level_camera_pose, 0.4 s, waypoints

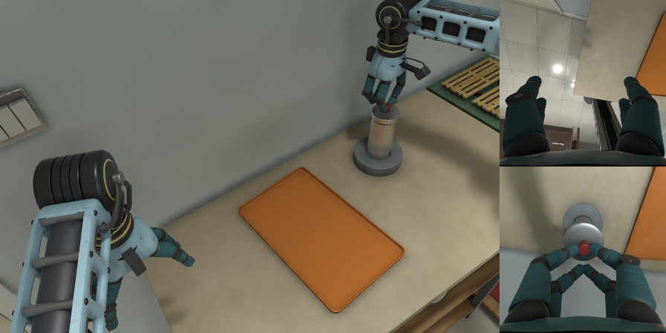R 249 603 731, -1 100 0, -74 0 -68, 11, tips 18 -12 131, 19 15 131, -19 6 130, -19 -4 131. L -208 514 259, 0 100 0, 74 0 68, 112, tips 19 66 131, 19 -66 131, -19 -66 131, -19 66 131. Camera 791, -8 74 67, 99 10 0
R562651433499600500426500432011t500500500i500500500m500500500r500500500 L448629315500600500574500568112t500500500i500500500m500500500r500500500

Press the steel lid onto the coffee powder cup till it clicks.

R562652433500600500426500432000t500520490i500468482m500472481r500527480
